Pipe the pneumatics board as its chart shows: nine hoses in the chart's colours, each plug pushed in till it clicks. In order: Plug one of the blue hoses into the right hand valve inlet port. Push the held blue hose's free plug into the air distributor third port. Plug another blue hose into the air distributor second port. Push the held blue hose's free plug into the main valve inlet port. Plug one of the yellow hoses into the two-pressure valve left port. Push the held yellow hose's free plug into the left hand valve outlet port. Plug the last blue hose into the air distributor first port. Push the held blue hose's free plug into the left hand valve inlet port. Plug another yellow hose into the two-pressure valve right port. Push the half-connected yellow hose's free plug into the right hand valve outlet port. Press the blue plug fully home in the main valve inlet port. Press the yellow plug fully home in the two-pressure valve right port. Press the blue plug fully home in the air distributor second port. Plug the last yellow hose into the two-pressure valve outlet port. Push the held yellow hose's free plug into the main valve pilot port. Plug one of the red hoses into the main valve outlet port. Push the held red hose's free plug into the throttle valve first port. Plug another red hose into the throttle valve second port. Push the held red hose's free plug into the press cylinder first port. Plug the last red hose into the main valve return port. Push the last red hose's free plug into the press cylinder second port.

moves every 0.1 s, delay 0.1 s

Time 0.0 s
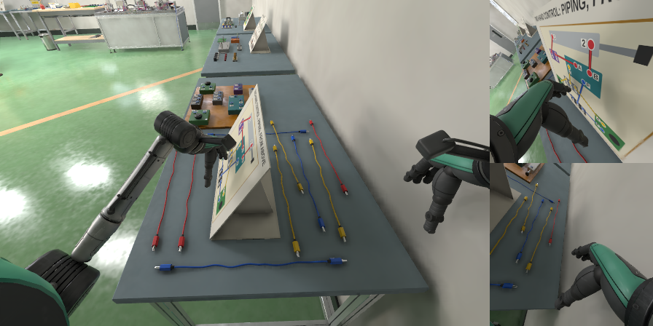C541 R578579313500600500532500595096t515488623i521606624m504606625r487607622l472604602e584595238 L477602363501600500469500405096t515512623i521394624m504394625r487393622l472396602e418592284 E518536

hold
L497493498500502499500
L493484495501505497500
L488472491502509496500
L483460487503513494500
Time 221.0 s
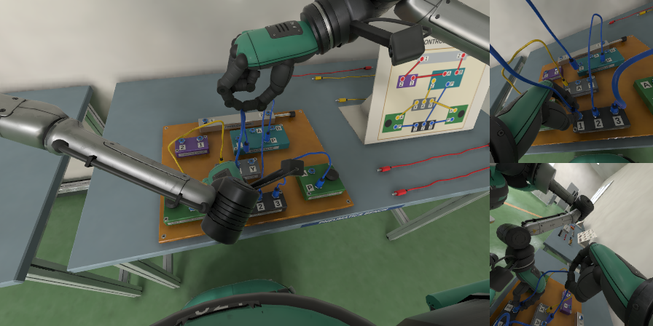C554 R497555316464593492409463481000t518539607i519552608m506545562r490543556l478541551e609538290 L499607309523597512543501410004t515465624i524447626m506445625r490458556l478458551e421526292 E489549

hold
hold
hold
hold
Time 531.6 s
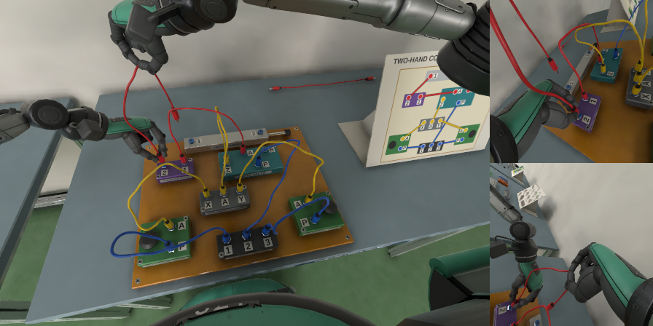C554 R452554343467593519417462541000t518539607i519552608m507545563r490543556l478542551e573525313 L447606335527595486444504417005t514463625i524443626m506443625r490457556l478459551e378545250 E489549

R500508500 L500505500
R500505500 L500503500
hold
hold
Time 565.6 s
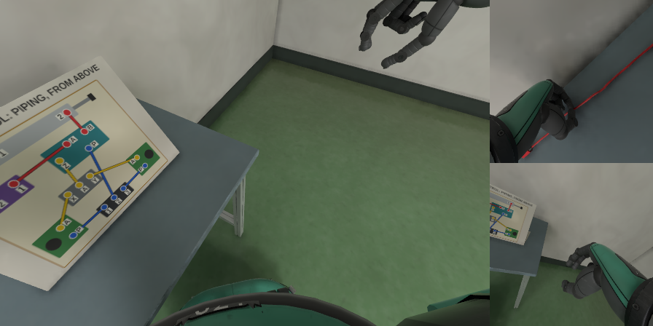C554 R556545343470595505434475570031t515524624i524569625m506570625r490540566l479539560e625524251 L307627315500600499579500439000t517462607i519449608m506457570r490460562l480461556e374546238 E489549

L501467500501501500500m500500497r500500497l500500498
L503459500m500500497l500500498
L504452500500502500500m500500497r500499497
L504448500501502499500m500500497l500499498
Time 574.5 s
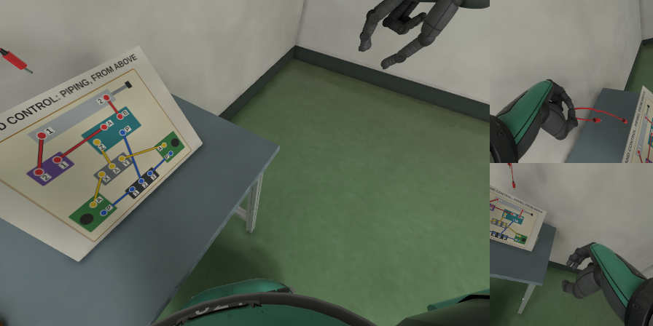C554 R556546343470595505434475570031t515524624i524569625m506570625r490540566l479539560e627524249 L382492328502596526528524407000t517462607i519449608m506455563r490457556l478458551e376516243 E489549

B471535567
B471534567
B473532563
B476529556
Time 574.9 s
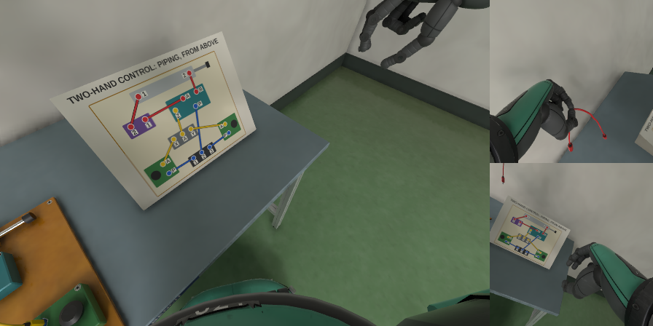C554 R556545343470595505433475570031t515524624i524569625m506570625r490540566l479539560e628524250 L381492328503596527529525407000t517462607i519449608m506455563r490457556l478458551e377516244 E489549

B481524546
B486518533
B493510518
B498506509
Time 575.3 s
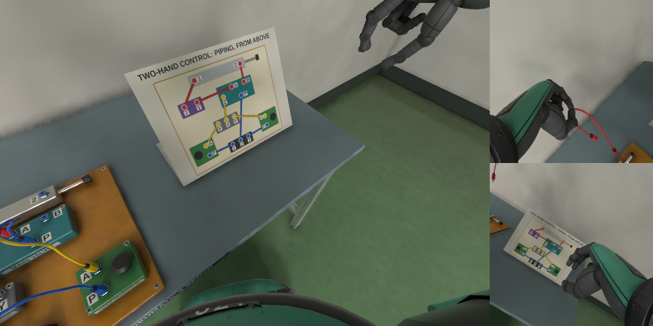C554 R556545343470595506433475570031t515524624i524569625m506570625r490540566l479539560e627524251 L381492328503596527529525407000t517462607i519449608m506455563r490457556l478458551e376516241 E489549

L505499504 B499510515
B499520529
B498531543
B497540554
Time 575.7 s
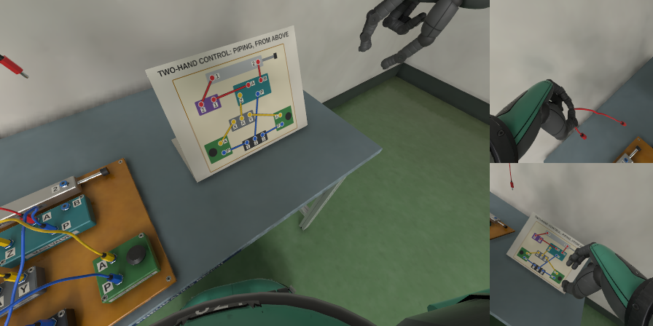C554 R556546343469595505434475571031t515524624i524569625m506570625r490540566l479539560e625524248 L382491328502596526528525407000t517462607i519449608m506455563r490457556l478458551e374516241 E489549

B495545562
B495548567
B495548568
B495546564
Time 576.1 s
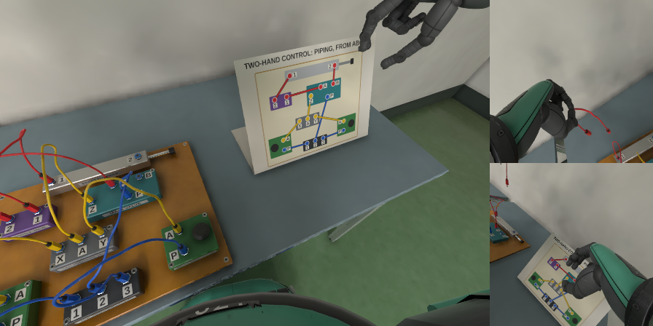C554 R556545343470595505433475570031t515524624i524569625m506570625r490540566l479539560e629524248 L381492328503596526529525407000t517462607i519449608m506455563r490457556l478458551e378516243 E489549

B496541557
B497534548
B498524535
B500513519
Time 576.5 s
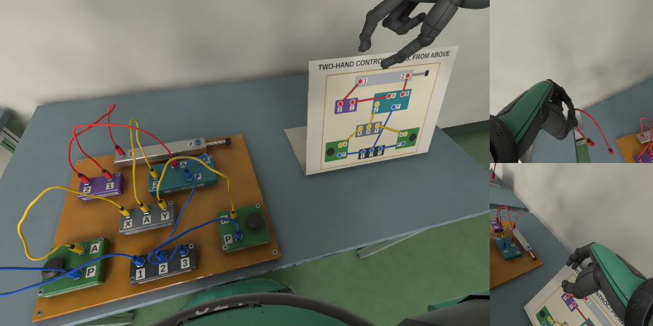C554 R556545343470595505433475570031t515524624i524569625m506570625r490540566l479539560e628524250 L381492328503596527529525407000t517462607i519449608m506455563r490457556l478458551e377516241 E489549

hold
hold
hold
hold
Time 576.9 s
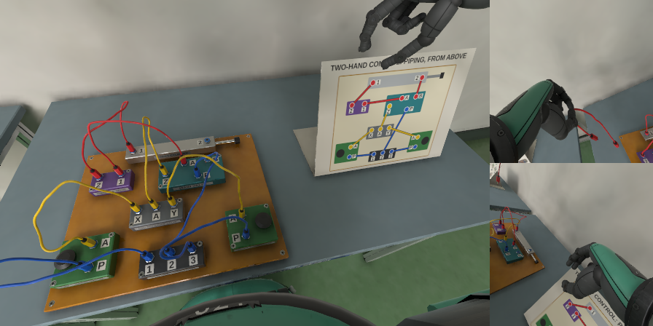C554 R556546343470595505434475570031t515524624i524569625m506570625r490540566l479539560e624524251 L382492328503596527528525407000t517462607i519449608m506455563r490457556l478458551e373516239 E489549

hold
hold
hold
hold
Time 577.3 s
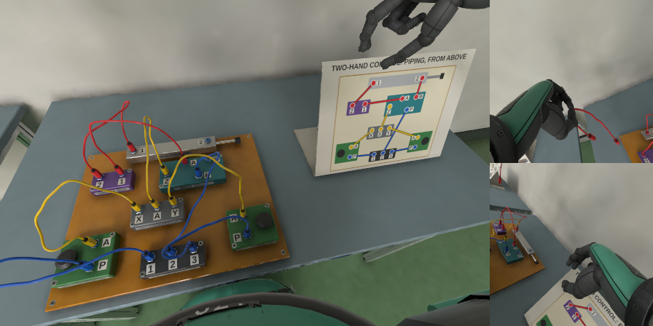C554 R556545343470595505434475570031t515524624i524569625m506570625r490540566l479539560e626524251 L382492328503596527529525407000t517462607i519449608m506455563r490457556l478458551e375516239 E489549

hold
hold
hold
hold
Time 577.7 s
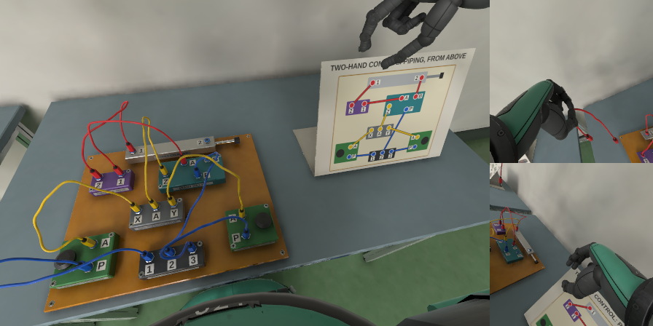C554 R556546343470595505434475570031t515524624i524569625m506570625r490540566l479539560e625524251 L382492328503596527529525407000t517462607i519449608m506455563r490457556l478458551e374516239 E489549

hold
hold
hold
hold
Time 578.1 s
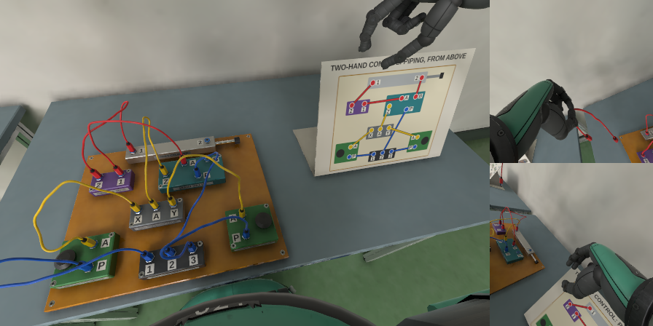C554 R556546343470595505434475570031t515524624i524569625m506570625r490540566l479539560e625524251 L382492328503596527529525407000t517462607i519449608m506455563r490457556l478458551e374516239 E489549

hold
hold
hold
R496503501499499500500 L511500501501503500500
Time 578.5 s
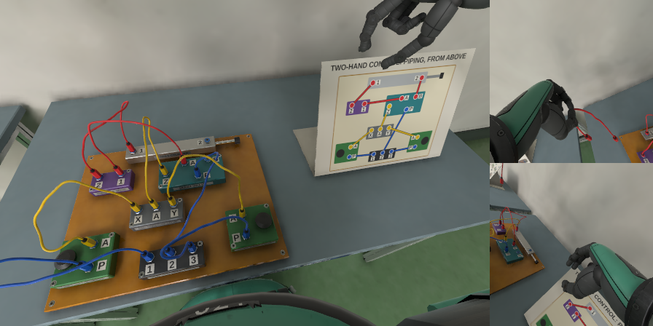C554 R556546343470595505434475570031t515524624i524569625m506570625r490540566l479539560e625524251 L382492328503596527529525407000t517462607i519449608m506455563r490457556l478458551e374516239 E489549

R490506503498498499500 L523500503503506500500
R483511505497496499500 L537499506504509501500
R477516507497495498500 L547499509505511501500
R473518508496494498500 L551500510505513501500
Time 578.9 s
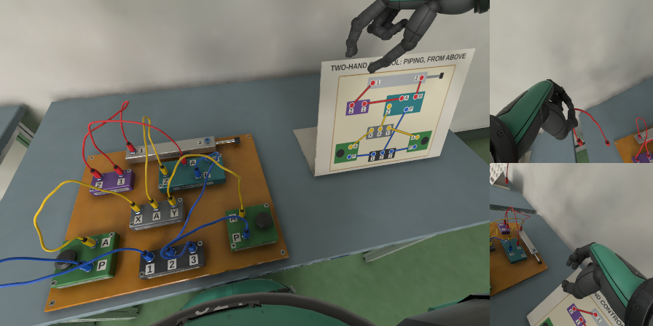C554 R550549344471596501430478568031t515524624i524569625m506570625r490540566l479539560e625526256 L394492330505595531519529406000t517462607i519449608m506455563r490457556l478458551e374517240 E489549

R471518508495494498500 L552500509505513501500
R470519508495494498500 L551500508506513501500e503500510
R470520508496494498500 L551500508506513500500e504498511
R470519508496494498500 L551500508506513500500e505499514
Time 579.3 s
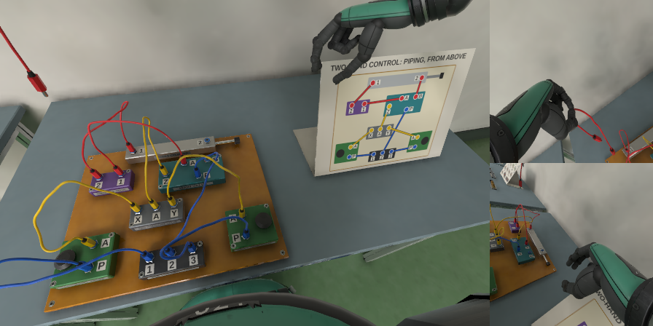C554 R538558347474596491424485563031t515524624i524569625m506570625r490540566l479539560e621533270 L417492334509592537500537407000t517462607i519449608m506455563r490457556l478458551e376517244 E489549

R471519508496494498500 L551500508506513501500e506498515
R471519508496494498500 L551500508505513501500
R471519508496494498500 L551500509505513501500
R471519508495494498500 L551500509506513500500
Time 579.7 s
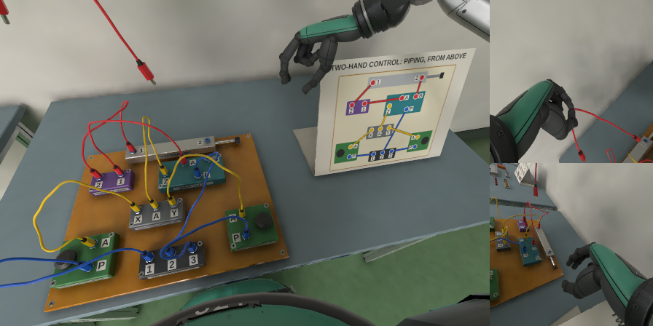C554 R525566350478596483418492556031t515524624i524569625m506570625r490540566l479539560e613540284 L440492338516590542481544412000t517462607i519449608m506455563r490457556l478458551e379516251 E489549

R471519508495494498500 L550500508506513500500
R470519508496494498500e475508523 L550500508506513501500
R470519506497495499500 L548503508506512501500
R471519502498496499500 L538514506504509500500
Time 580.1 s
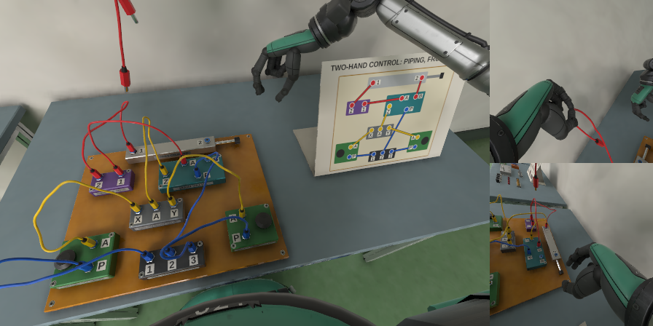C554 R512575353483595474412498548031t515524624i524569625m506570625r490540566l479539560e602545296 L462492341523586545464551422000t517462607i519449608m506455563r490457556l478458551e385516262 E489549

R471519498498497499500 L525527504503506500500e500512504
R471518494499498499500 L512540501e492517494
R471519490 L503548500e488522489
R471518489 L500552499500501500500e488522487
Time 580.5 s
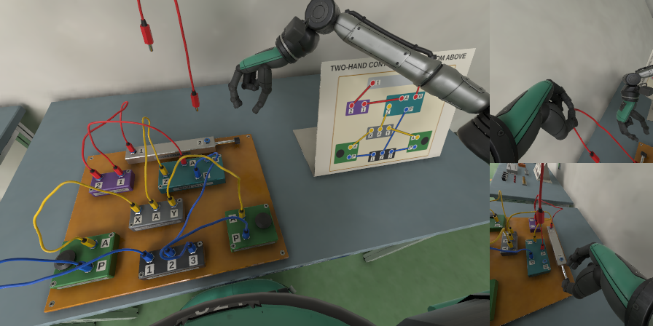C554 R500583352486595470410501544031t515524624i524569625m506570625r490540566l479539560e593549302 L472506343526584547458554427000t517462607i519449608m506455563r490457556l478458551e386520265 E489549

R472519489501500499500 L500554499
R473518490501499499500 L501553500
R475516491 L501550500
R481512493 L500541499
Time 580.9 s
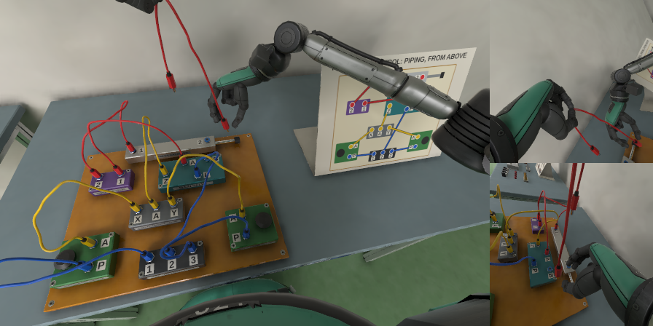C554 R488591347487595471410501544031t515524624i524569625m506570625r490540566l479539560e587552305 L472529343527585546457553427000t517462607i519449608m506455563r490457556l478458551e381530260 E489549

R488508495 L500529499
R494504497 L500515499
L501504499
hold
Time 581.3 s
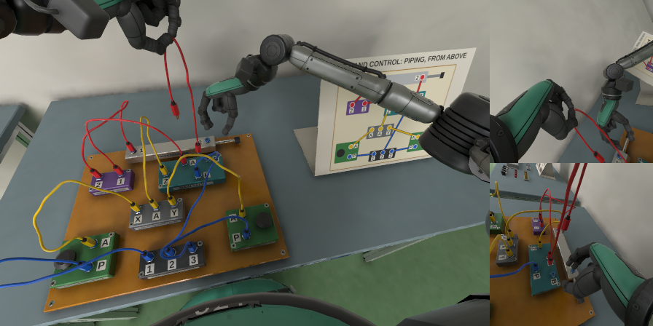C554 R483594346487595471410501544031t515524624i524569625m506570625r490540566l479539560e583554306 L472540342527584546458554427000t517462607i519449608m506455563r490457556l478458551e380536257 E489549

hold
R500499500
hold
hold
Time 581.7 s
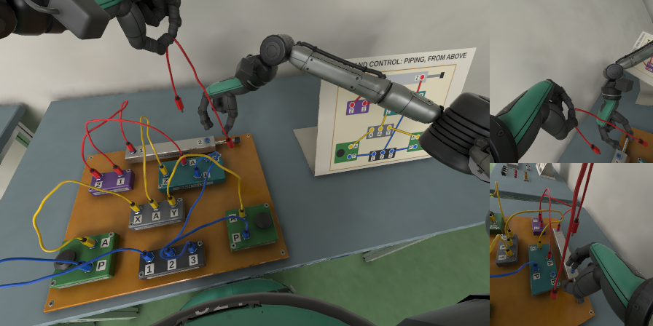C554 R483594346487595471410501544031t515524624i524569625m506570625r490540566l479539560e583554306 L472540342527585546457553427000t517462607i519449608m506455563r490457556l478458551e380536257 E489549

L499500499
hold
hold
hold
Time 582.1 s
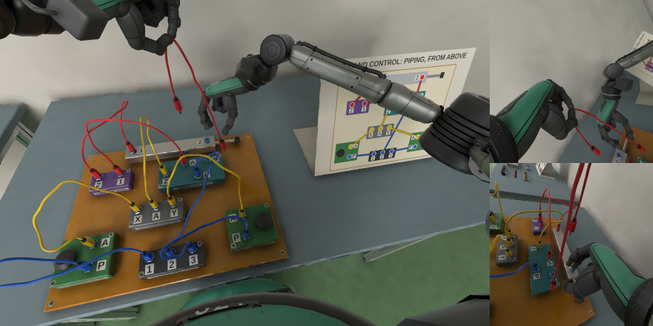C554 R483594346487595471410501544031t515524624i524569625m506570625r490540566l479539560e583554306 L472540342527585546457553427000t517462607i519449608m506455563r490457556l478458551e380536257 E489549

hold
hold
hold
hold
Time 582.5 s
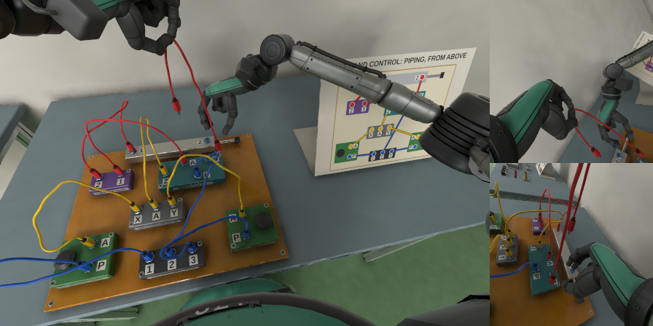C554 R483594346487595471410501544031t515524624i524569625m506570625r490540566l479539560e583554306 L472540342527585546457553427000t517462607i519449608m506455563r490457556l478458551e380536257 E489549

hold
hold
hold
hold
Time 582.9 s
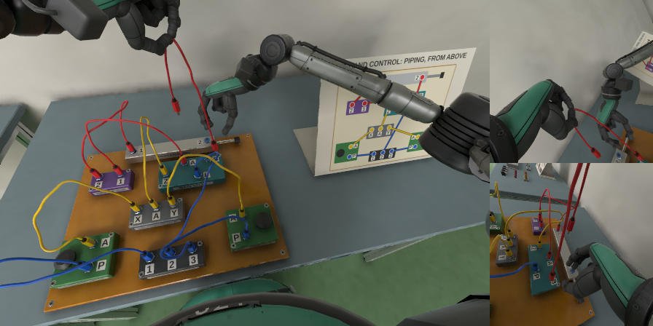C554 R483594346487595471410501544031t515524624i524569625m506570625r490540566l479539560e583554306 L472540342527585546457553427000t517462607i519449608m506455563r490457556l478458551e380536257 E489549

hold
hold
hold
hold
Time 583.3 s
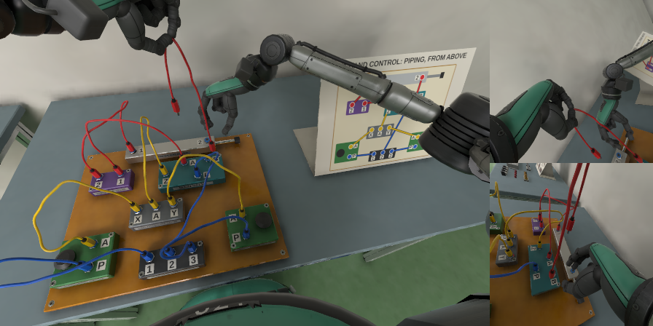C554 R483594346487595471410501544031t515524624i524569625m506570625r490540566l479539560e583554306 L472540342527585546457553427000t517462607i519449608m506455563r490457556l478458551e380536257 E489549

hold
hold
hold
hold
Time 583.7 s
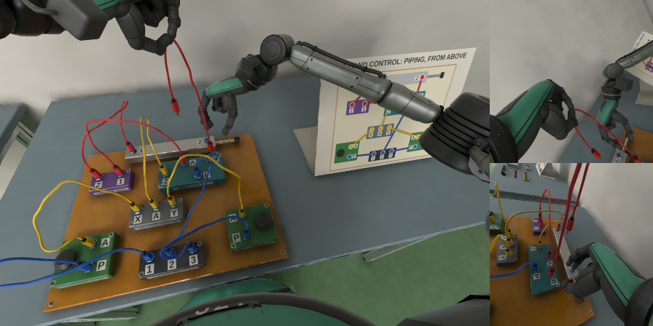C554 R483594346487595471410501544031t515524624i524569625m506570625r490540566l479539560e583554306 L472540342527585546457553427000t517462607i519449608m506455563r490457556l478458551e380536257 E489549

hold
hold
hold
hold
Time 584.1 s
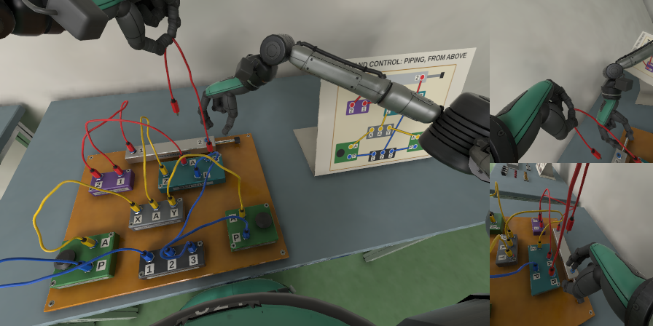C554 R483594346487595471410501544031t515524624i524569625m506570625r490540566l479539560e583554306 L472540342527585546457553427000t517462607i519449608m506455563r490457556l478458551e380536257 E489549

hold
hold
hold
R497504494500499499500
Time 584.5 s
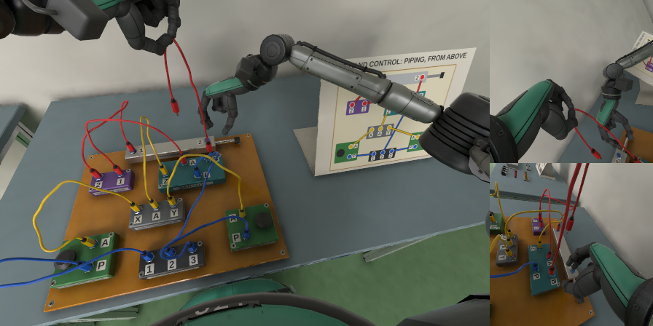C554 R483594346487595471410501544031t515524624i524569625m506570625r490540566l479539560e583554306 L472540342527585546457553427000t517462607i519449608m506455563r490457556l478458551e380536257 E489549

R493509489501498497500
R491512484e497500501
R491512483500499498500
R493508485500499499500
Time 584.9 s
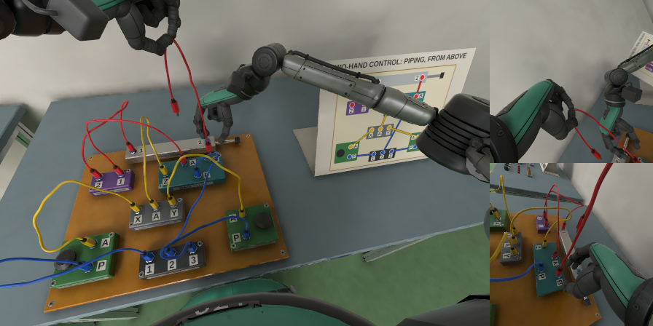C554 R480598341490596472409503542031t515524624i524569625m506570625r490540566l479539560e582555306 L472540342527585546457553427000t517462607i519449608m506455563r490457556l478458551e380536257 E489549

R495505490
R498502495
R499501498
hold
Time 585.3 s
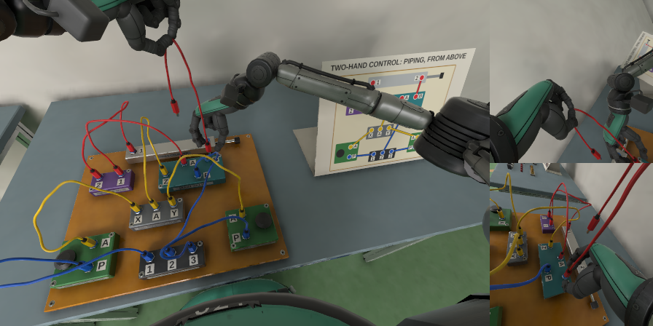C554 R478600337491596472409503541031t515524624i524569625m506570625r490540566l479539560e582556306 L472540342527585546457553427000t517462607i519449608m506455563r490457556l478458551e380536257 E489549

hold
R498499500t500501500i500498500m500498500
R495499499t500504500i500496500m500496500
Rm500496500
R499500500i500496500m500496500
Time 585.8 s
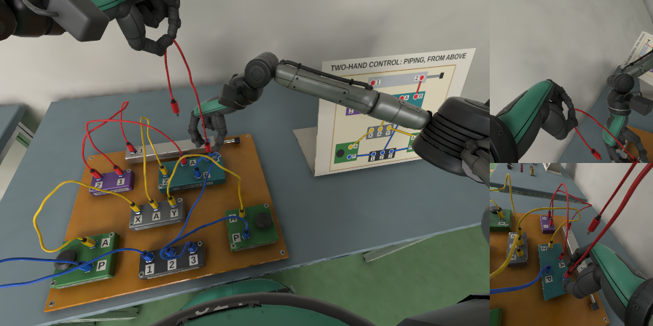C554 R477600337491596472409503541028t515525624i524568625m506568625r490540566l479539560e581556306 L472540342527585546457553427000t517462607i519449608m506455563r490457556l478458551e379536257 E489549

Rt500503500i500496500m500496500
Ri500496500m500496500
Rt500503500i500496500m500496500
Rt500503500i500496500m500496500
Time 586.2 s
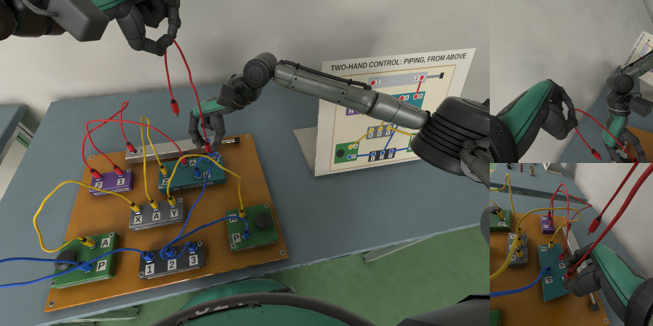C554 R477600337491596472409504541019t515529624i524563625m506563625r490540566l479539560e581556306 L472540342527585546457553427000t517462607i519449608m506455563r490457556l478458551e380536257 E489549

Rt500503500i500496500m500496500
Rt500503500i500496500m500496500
Rt499503500i500496500m500496500
Rt499503500i500495500m500495500
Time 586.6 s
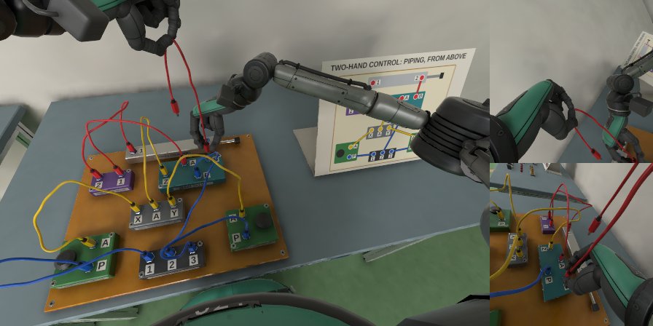C554 R477600337491596472409503541011t516532624i524558625m506559625r490540566l479539560e581556306 L472540342527585546457553427000t517462607i519449608m506455563r490457556l478458551e380536257 E489549

Rt500499500i500495500m500495500
Rt500503499i500499499m500499499
Rt501510497i499498498m500497498r500500498l500500498
Rt502518495i498496498m499496497r500500497l501500497
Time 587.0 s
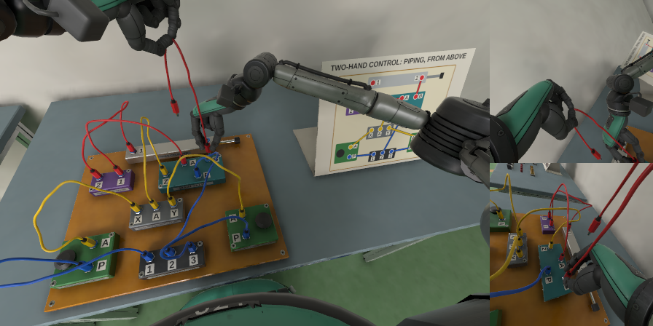C554 R477600337491596472409503541009t515531624i524554626m506555626r490540566l479539560e581556306 L472540342527585546457553427000t517462607i519449608m506455563r490457556l478458551e380536257 E489549

Rt502518494i498493497m499493496
Ri498492497m499492496r500500497l501501497
Rt501515495i498490496r500500497
R499499502501502501500t501511497i499492498m500493497l500500498 L498500502
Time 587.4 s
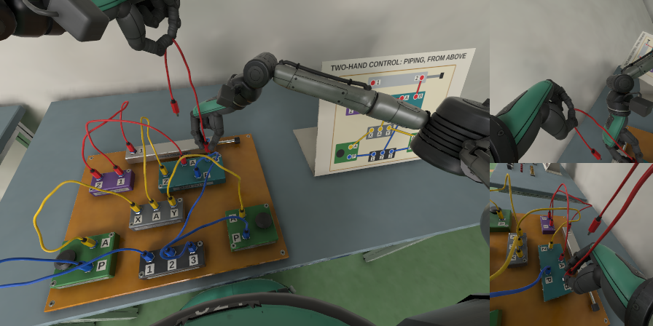C554 R477600337491596472409503541006t515535624i524556625m506556625r490540563l479539557e581556306 L472540342527585546457553427000t517462607i519449608m506455563r490457556l478458551e380536257 E489549

R497498504503505502500t501509497i499493498r500500497l500500498 L495501504
R496503505504507503500l500500498 L494508505
R497512504505508504500t501511497m500494497r500501497l500501498 L494517504
R499516502505508504500l500501498 L496522502
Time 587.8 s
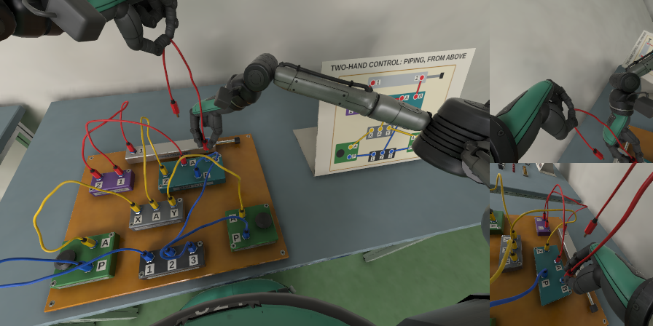C554 R475600339487596476412499547007t515534624i524555625m506556625r491540560l479540554e581556306 L470541344527585546457553427000t517462607i519449608m506455563r490457556l478458551e379536256 E489549

R500516499503506503500r500501498 L498521500
R500511498r499501498 L500514499
R500504499501501500500l500501499 L500506500
R500500500501500500500r499501499
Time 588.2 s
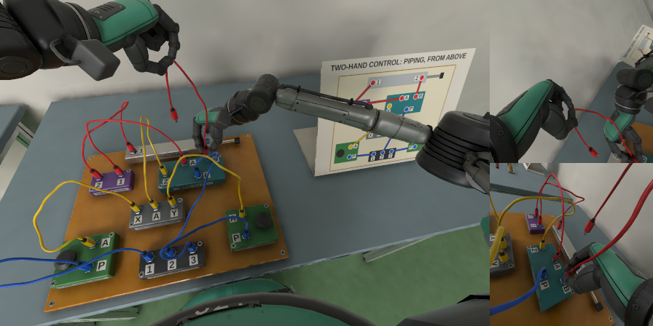C554 R475607339481596482416493554007t515534624i524555625m506556625r490541557l479541552e584560303 L469550344527585546457553427000t517462607i519449608m506455563r490457556l478458551e379540254 E489549

hold
hold
hold
hold
